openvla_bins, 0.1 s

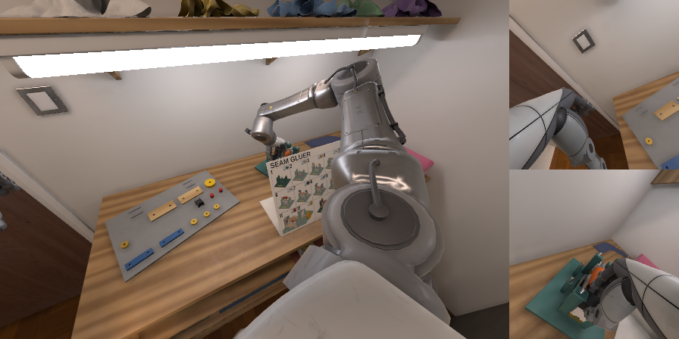R 96 -61 879, 1 74 67, 72 -47 51, 21, tips 16 33 133, 25 70 136, 7 70 136, -11 74 131. L -512 71 361, 0 75 66, 70 47 -54, 104, tips 9 10 133, 25 -112 135, 6 -113 135, -11 -113 131. Base. Head -44 41. Camera 653, 0 -75 -66

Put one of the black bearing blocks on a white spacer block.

128 128 128 128 128 128 18 126 116 132 129 136 130 128 133 130 128 128 128 128 128 128 128 128 128 255 128 128 128 128 128 128 128 128 128 128 128 128 128 128 128 128 128
